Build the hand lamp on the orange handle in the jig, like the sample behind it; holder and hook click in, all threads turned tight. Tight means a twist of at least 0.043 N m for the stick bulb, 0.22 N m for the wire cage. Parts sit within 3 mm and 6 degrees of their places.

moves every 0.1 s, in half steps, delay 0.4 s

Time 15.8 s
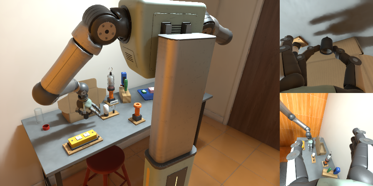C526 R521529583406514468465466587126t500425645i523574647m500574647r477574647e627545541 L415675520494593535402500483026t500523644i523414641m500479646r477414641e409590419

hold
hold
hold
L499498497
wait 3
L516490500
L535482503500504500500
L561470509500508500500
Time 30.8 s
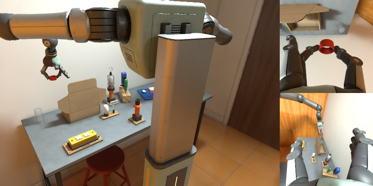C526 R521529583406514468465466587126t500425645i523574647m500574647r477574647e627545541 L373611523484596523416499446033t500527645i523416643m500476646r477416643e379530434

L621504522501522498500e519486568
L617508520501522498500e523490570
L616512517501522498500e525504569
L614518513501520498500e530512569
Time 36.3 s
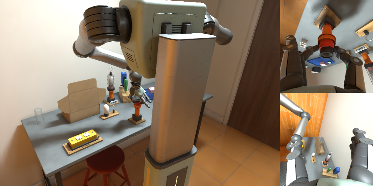C526 R521531582407515468464464586126t500425645i523574647m500574647r477574647e627545541 L502658536510593534404500527033t500527645i523416643m500476646r477416643e428561492

R439602466552482481500t500507499i500489499m500489499r500489499 L499480497t500502500i500498499m500498500r500498499
R440602464551480483500t500506499i500489499m500489499r500489499 L497458494t500506500i500494496m500493500r500494496e493476508
R440602464549476482500t500506500i500489500m500489500r500489500 L485438487500496500500t500511500i500491494m500489500r500491494e478464506
R440600464547474481500t500507499i500489500m500489500r500489500 L468428480500492500500t500512500i500488491m500488500r500488491e469462499
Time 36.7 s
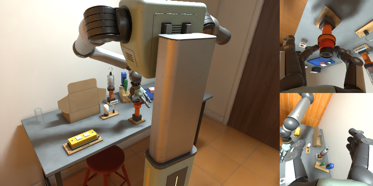C526 R511547578410532470456445571110t500435646i523562647m500562647r477562647e625545543 L502658536510593534404500527037t500529645i523415643m500474646r477415643e428561492

R439598466545474482500t500508499i500489500m500489500r500489500 L439446470497484501500t500509500e452470483
R437600465544472479500t500510500i500489500m500489500r500489500 L409468463497474501500t500505500i500494495r500494495e438474468
R435602464542468478500t500510500i500495500m500495500r500495500e413520532 L391484457497470501500i500496497r500496497e429484451
R437600465540466479500t500510500i500496500m500496500r500496500e412506531 L388494458499468502500i500496497r500496497e430488445
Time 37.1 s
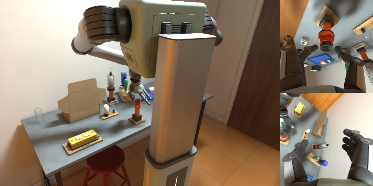C526 R498571571421555473439431538090t500442645i523550646m500550646r477550646e615549550 L501650534510593534403500526047t500533645i523411640m500468647r477411640e425556493

R439602466540464479500t500510500e403508526 L385496456499466502500
R441600467537464479500t500502500i500498500m500498500r500498500e393516518 L389498456499468502500i500496496r500496496
R440600464533462477500t500517498i500489499m500489499r500489499e385512513 L389498456499468502500i500496496r500496496
R439602466532460476500t500502500i500499500m500499500r500499500e375498510 L388496455501466503500
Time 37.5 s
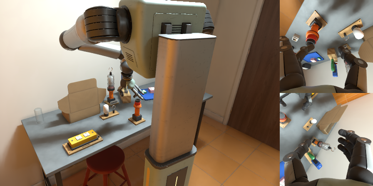C526 R485594564436574478424435500069t500451645i523538646m500538646r477538646e598554556 L483642527504594534400500510063t500541645i523404635m500460646r477404635e412551486

R440600468530460475500t500502500e372496499 L388496458503468504500
R441602467528458474500t500498501 L387498457503468504500
R439602466524458474500 L388498455503468502500
R439602466522458473500 L388498455503468502500
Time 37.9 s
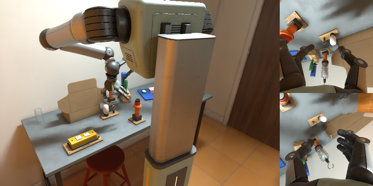C526 R472618558456588484421453461059t500459645i523535646m500535646r477535646e576557561 L457642518494594533401499484063t500541645i523400631m500460646r477400631e396547470

R443596466519458474500 L389496456505468503500
R450586470514462476500e356500417 L393496458505468503500e478478408
R463566479511470481500e381498417 L396498460505468503500e486478414
R476540489509480489500 L405496465505472503500e493484423
